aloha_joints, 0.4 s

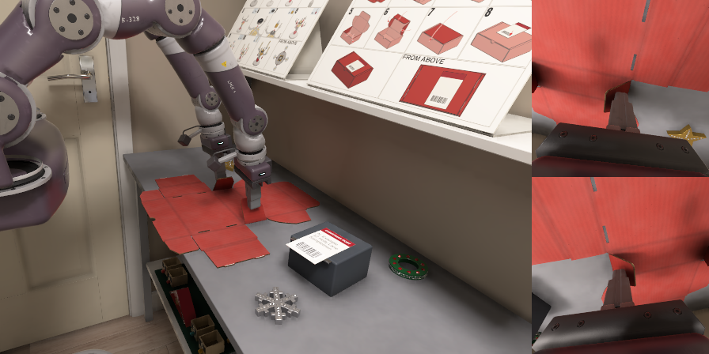R joints -10 43 26 77 11 24 0, 544 -84 50, 17 11 -98, -3 99 10, 0. L joints -8 44 22 82 14 22 -5, 536 105 49, 16 -11 -98, 2 99 -11, 0. Torso joints 658. Base. Camera 138 -812 454, 48 80 -37, 87 -49 7
[-0.135, 0.762, 0.385, 1.436, 0.236, 0.390, -0.089, 0.00, -0.181, 0.748, 0.451, 1.339, 0.186, 0.416, 0.001, 0.00, 0.658, 0.000, 0.000, 0.000]

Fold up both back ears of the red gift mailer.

[-0.079, 0.796, 0.516, 1.308, 0.760, 0.436, -0.634, 0.00, -0.134, 0.780, 0.579, 1.224, 0.701, 0.424, -0.524, 0.00, 0.658, 0.000, 0.000, 0.000]
